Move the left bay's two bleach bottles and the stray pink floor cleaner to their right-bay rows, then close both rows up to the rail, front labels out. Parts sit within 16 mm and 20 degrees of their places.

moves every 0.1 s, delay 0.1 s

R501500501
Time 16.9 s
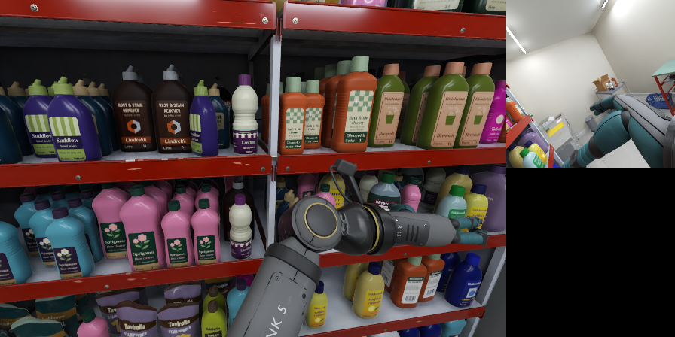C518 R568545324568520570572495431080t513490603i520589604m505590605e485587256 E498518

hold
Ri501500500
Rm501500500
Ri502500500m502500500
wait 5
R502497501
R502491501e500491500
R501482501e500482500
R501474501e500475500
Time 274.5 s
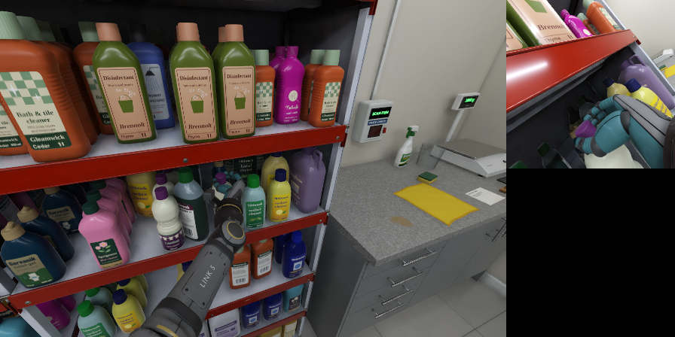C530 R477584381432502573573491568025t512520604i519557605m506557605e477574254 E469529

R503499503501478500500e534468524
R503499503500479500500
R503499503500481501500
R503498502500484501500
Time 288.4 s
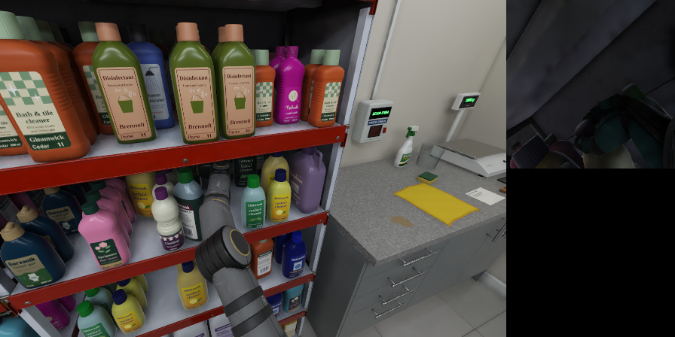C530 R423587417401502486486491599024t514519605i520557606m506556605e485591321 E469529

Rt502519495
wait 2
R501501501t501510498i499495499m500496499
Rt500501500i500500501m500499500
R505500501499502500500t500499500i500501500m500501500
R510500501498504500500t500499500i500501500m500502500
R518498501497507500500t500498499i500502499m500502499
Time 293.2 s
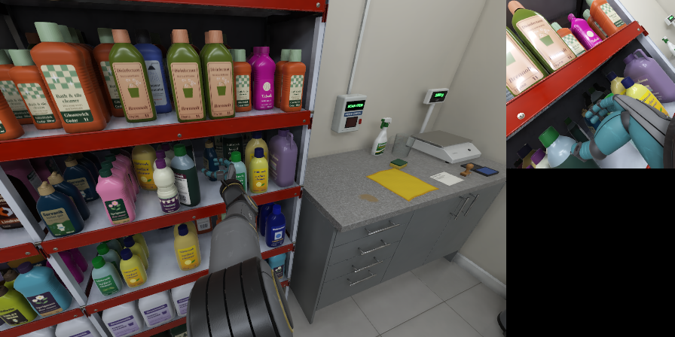C530 R467584397415500552552494585045t513510605i520568606m505568605e497559278 E469529

hold
hold
hold
hold
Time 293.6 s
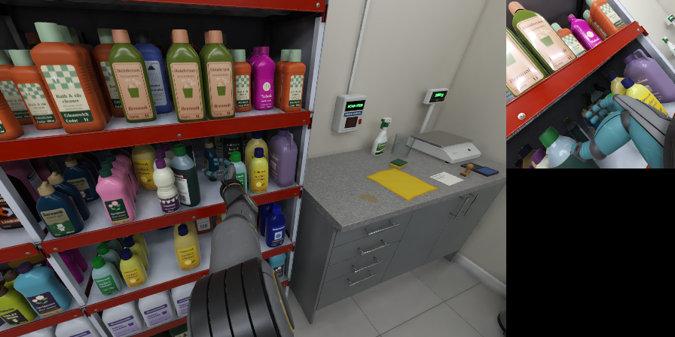C530 R467584397415500552552493585045t513510605i520568606m505568605e497559278 E469529

hold
hold
hold
hold
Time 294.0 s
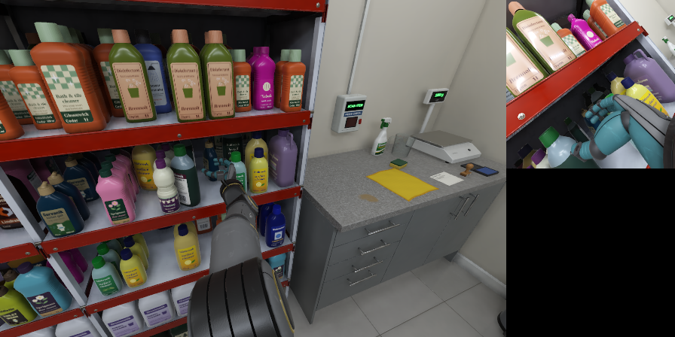C530 R467584397415500552552493585045t513510605i520568606m505568605e497559278 E469529

hold
hold
hold
hold
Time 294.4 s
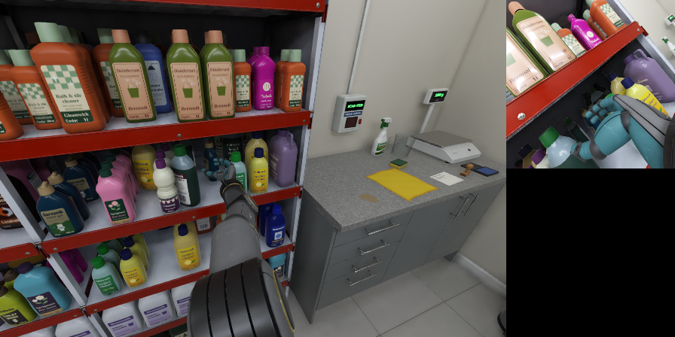C530 R467584397415500552552493585045t513510605i520568606m505568605e497559278 E469529

done
